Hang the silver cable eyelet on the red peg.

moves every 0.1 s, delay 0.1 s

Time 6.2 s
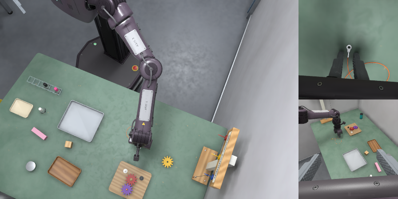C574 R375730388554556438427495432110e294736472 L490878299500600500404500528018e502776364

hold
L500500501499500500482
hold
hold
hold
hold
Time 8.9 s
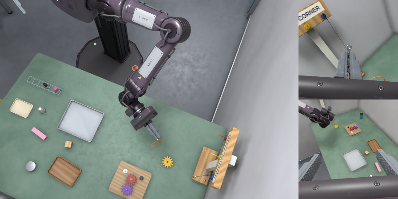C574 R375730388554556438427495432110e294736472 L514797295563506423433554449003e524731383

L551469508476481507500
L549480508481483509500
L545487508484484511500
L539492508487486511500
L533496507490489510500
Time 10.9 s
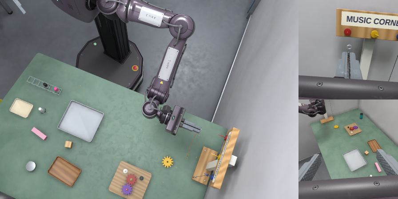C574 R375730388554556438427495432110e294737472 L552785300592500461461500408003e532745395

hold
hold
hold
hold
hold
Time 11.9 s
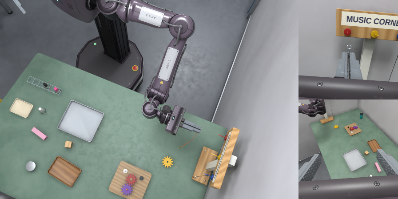C574 R375730388554556438427495432110e294737472 L552785300592500461461500408003e532745395

hold
hold
hold
hold
hold
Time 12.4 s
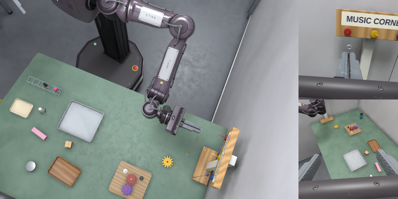C574 R375730388554556438427495432110e294737472 L552785300592500461461500408003e532745395

hold
hold
hold
hold
hold
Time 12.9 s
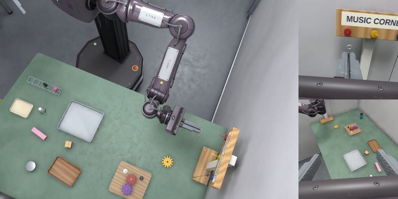C574 R375730388554556438427495432110e294737472 L552785300592500461461500408003e532745395

hold
hold
hold
hold
hold
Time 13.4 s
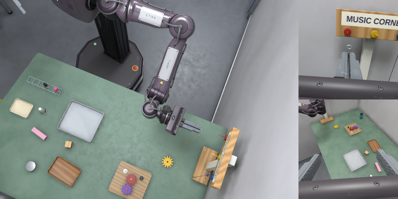C574 R375730388554556438427495432110e294737472 L552785300592500461461500408003e532745395

hold
hold
hold
hold
hold
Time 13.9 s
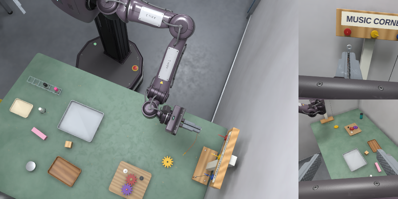C574 R375730388554556438427495432110e294737472 L552785300592500461461500408003e532745395

hold
hold
hold
hold
hold
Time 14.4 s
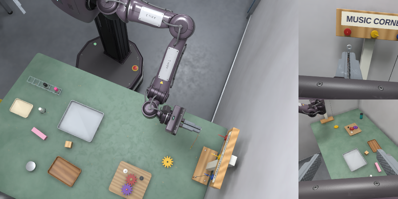C574 R375730388554556438427495432110e294737472 L552785300592500461461500408003e532745395

hold
hold
hold
hold
hold
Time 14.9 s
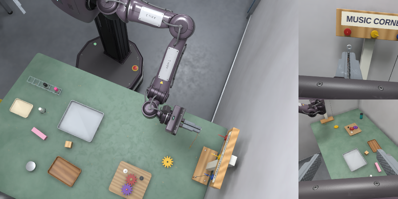C574 R375730388554556438427495432110e294737472 L552785300592500461461500408003e532745395

hold
hold
hold
L510495499500499501500
L520491496
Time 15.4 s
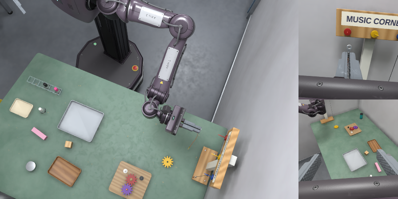C574 R375730388554556438427495432110e294737472 L553785300592500461461500408003e532745395

L526491493
L527493492500500501500
L520495495
L510498498
L503499500
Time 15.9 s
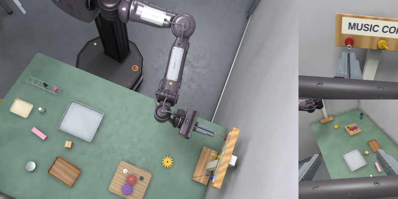C574 R375730388554556438427495432110e294737472 L566782296593502463463500407003e534751399

hold
hold
hold
hold
hold
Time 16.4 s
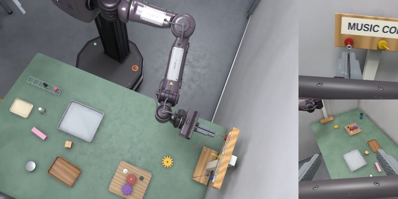C574 R375730388554556438427495432110e294737472 L566782296593502462462500407003e534751399

hold
L500498503
hold
hold
hold
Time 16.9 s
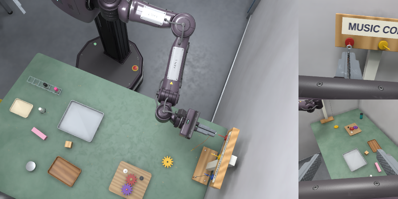C574 R375730388554556438427495432110e294737472 L566782296593502462462500407003e534751399

hold
hold
hold
hold
hold
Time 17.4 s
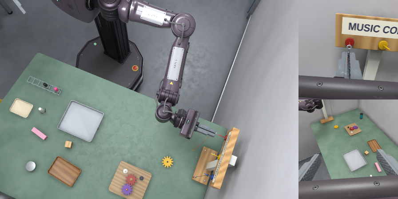C574 R375730388554556438427495432110e294737472 L566782296593502462462500407003e534751399

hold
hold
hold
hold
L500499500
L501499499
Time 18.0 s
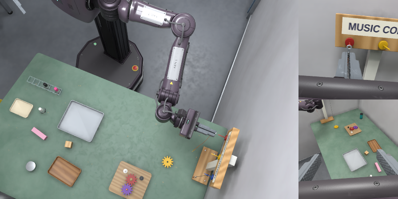C574 R375730388554556438427495432110e294737472 L566782296593502462462500407003e534751399

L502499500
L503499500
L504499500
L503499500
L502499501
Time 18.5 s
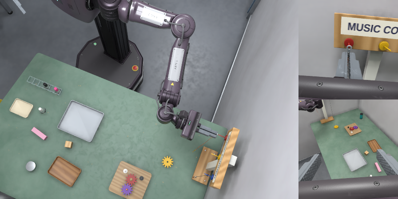C574 R375730388554556438427495432110e294737472 L568782295593502463463500407003e534752399

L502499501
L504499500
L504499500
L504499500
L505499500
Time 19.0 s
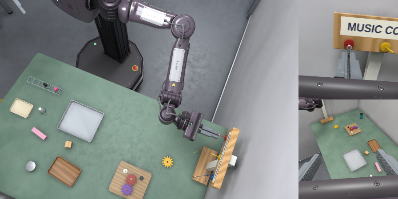C574 R375730388554556438427495432110e294737472 L570782294593502463463500407003e534753399

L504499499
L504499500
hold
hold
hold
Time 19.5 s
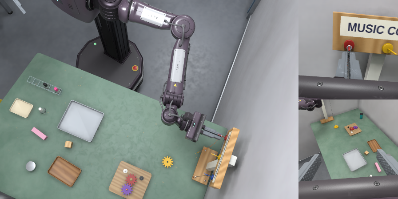C574 R375730388554556438427495432110e294737472 L572782293593502462462500407003e534753399

hold
hold
hold
hold
hold
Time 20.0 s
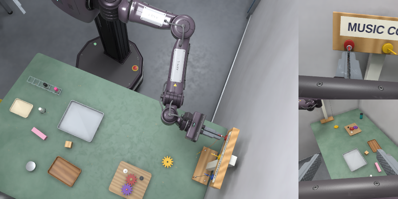C574 R375730388554556438427495432110e294737472 L572782293593502462462500407003e534753399

hold
L500498501500500500540
L500499501500500500540
L499499502500500500540
L499499502500500500540
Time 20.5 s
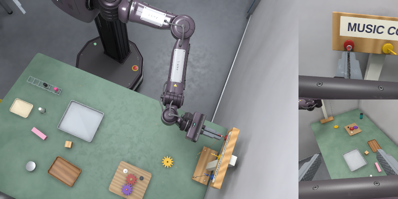C574 R375730388554556438427495432110e294737472 L572782293593502462462500407003e534753399

L500499502500500500540
L500499502499500500540
hold
hold
hold
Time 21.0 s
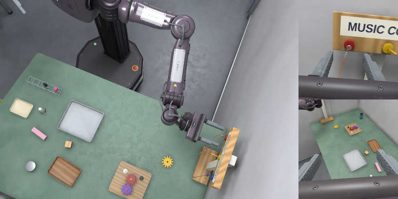C574 R375730388554556438427495432110e294737472 L572782293593502462462499407059e534753399

hold
hold
hold
L499498502
hold
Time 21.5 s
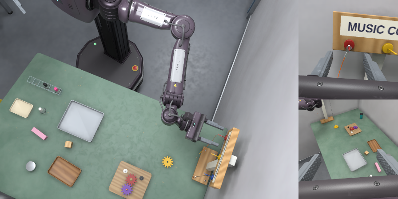C574 R375730388554556438427495432110e294737472 L572782293593502462462499407059e534753399

L497498503
L491498505
L483497509
L473496513
L466495517
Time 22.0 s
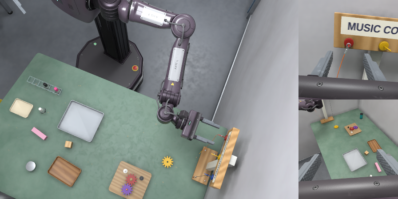C574 R375730388554556438427495432110e294737472 L566782296593502462462499407059e534752399

L464494517
L468495516
L476497512
L485498508500499500500
L493498504
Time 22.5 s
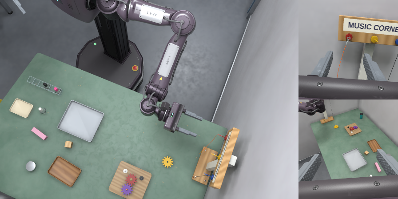C574 R375730388554556438427495432110e294737472 L549780303593502463463499407059e533744398

hold
hold
hold
hold
hold
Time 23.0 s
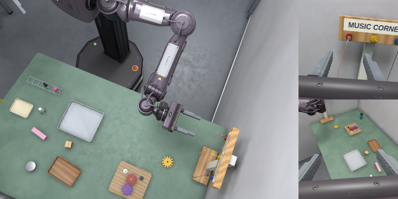C574 R375730388554556438427495432110e294737472 L549780303593502463463500407059e533744398

hold
hold
hold
hold
hold
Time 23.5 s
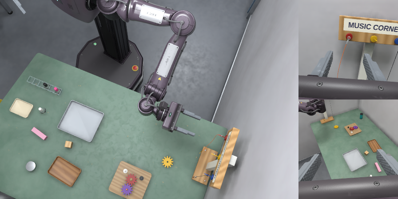C574 R375730388554556438427495432110e294737472 L549780303593502463463500407059e533744398

done
